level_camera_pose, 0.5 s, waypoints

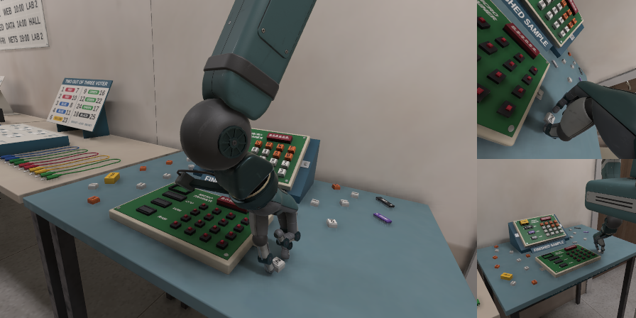R 77 254 313, 15 98 -14, 69 0 73, 15, tips 15 26 125, 15 68 125, 6 43 74. Base. Camera 272, 2 29 96, 100 -5 0
R519564328515598486569500573015t500500500i500500500m500500500 B500500500

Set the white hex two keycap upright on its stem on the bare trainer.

R520564328515598487569500573003t499508500i500491500 B500500501
